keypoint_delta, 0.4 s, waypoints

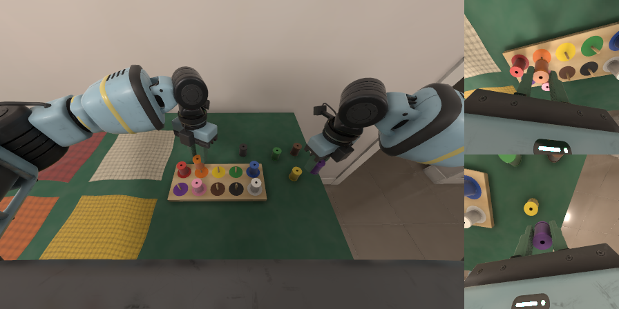R 243 378 257, 0 100 1, 91 0 41, 30. L -104 380 292, -6 99 -13, 89 -1 -45, 29. Base. Head 0 52. Camera 480, 0 79 62, 100 0 0

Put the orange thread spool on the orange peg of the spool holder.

R500500500505500502496500498 L500505500496500502504500498 B500500500
